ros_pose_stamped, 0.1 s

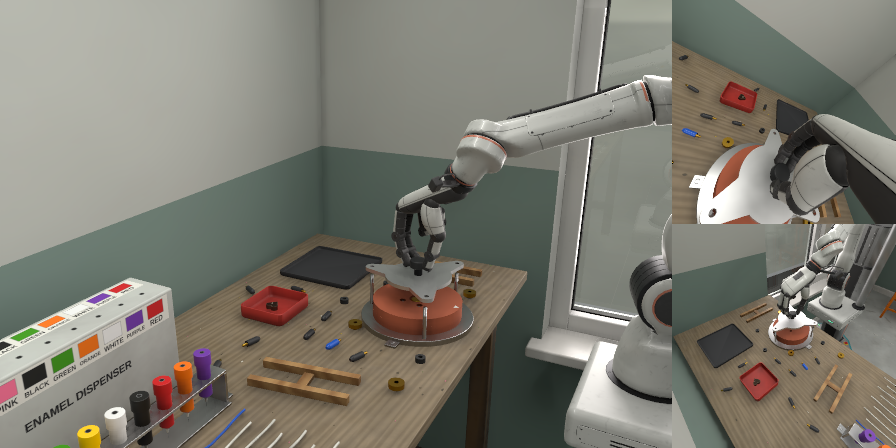R 524 65 139, -1 1 -100, 94 -35 -1, 24, tips 21 44 176, 34 90 178, 7 88 177, -14 61 79, -31 60 72. Base. Camera 41 1217 648, 48 -81 -33, -86 -51 -1
pose: {position: {x: 0.5243, y: 0.0654, z: 0.1389}, orientation: {x: -0.820, y: -0.572, z: 0.000, w: 0.005}}
gripper: {position: 0.0236}
thumb: {thumb_x: 0.0211, thumb_y: 0.0441, thumb_z: 0.1760}
index: {index_x: 0.0335, index_y: 0.0896, index_z: 0.1778}
middle: {middle_x: 0.0072, middle_y: 0.0885, middle_z: 0.1774}
ring: {ring_x: -0.0142, ring_y: 0.0612, ring_z: 0.0792}
little: {little_x: -0.0314, little_y: 0.0595, little_z: 0.0720}
base: {forward: 0.0000, left: 0.0000, turn_left: 0.000}

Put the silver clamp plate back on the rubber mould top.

pose: {position: {x: 0.5251, y: 0.0657, z: 0.1313}, orientation: {x: -0.823, y: -0.569, z: -0.001, w: -0.002}}
gripper: {position: 0.0087}
thumb: {thumb_x: 0.0257, thumb_y: 0.0881, thumb_z: 0.1571}
index: {index_x: 0.0296, index_y: 0.0648, index_z: 0.1680}
middle: {middle_x: 0.0073, middle_y: 0.0674, middle_z: 0.1674}
ring: {ring_x: -0.0144, ring_y: 0.0616, ring_z: 0.0789}
little: {little_x: -0.0308, little_y: 0.0595, little_z: 0.0720}
base: {forward: 0.0002, left: 0.0000, turn_left: 0.000}
